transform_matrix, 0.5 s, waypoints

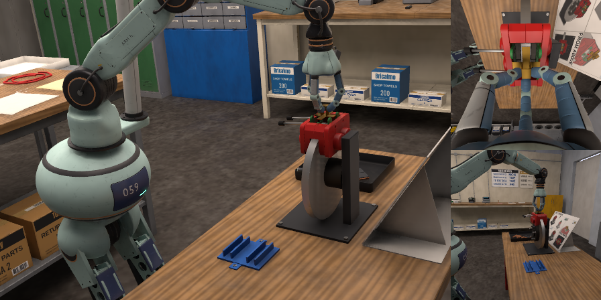R 572 239 326, 0 0 -100, 86 -50 0, 11, tips 0 -15 146, 14 8 146, -8 5 144. Base. Camera 1156 -986 749, -56 75 -36, 82 56 -10
matrix: 0.503 0.864 0.001 0.572 0.864 -0.503 0.001 0.239 0.002 0.001 -1.000 0.326; gripper: 0.011; thumb: 0.000 -0.015 0.146; index: 0.014 0.008 0.146; middle: -0.008 0.005 0.144
base: 0.000 0.000 0.000

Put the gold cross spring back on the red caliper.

matrix: 0.503 0.864 0.003 0.572 0.864 -0.503 0.002 0.239 0.003 0.001 -1.000 0.312; gripper: 0.000; thumb: 0.000 -0.010 0.144; index: 0.009 0.002 0.143
